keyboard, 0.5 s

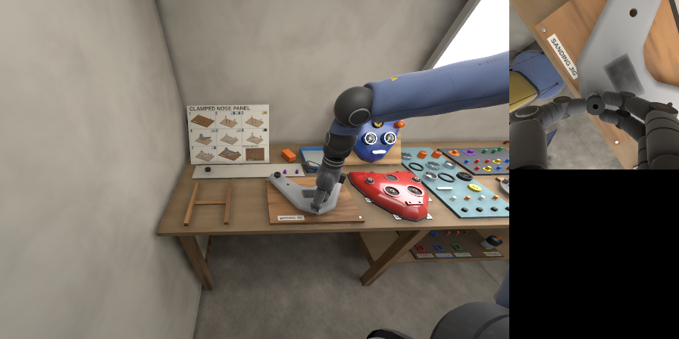R 232 513 434, -1 100 0, 54 0 84, 19, tips 0 -22 158, 15 20 160, -15 19 160. Base. Camera 599, 0 64 77, 100 0 0

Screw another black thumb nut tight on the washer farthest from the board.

> f6 w1 x15
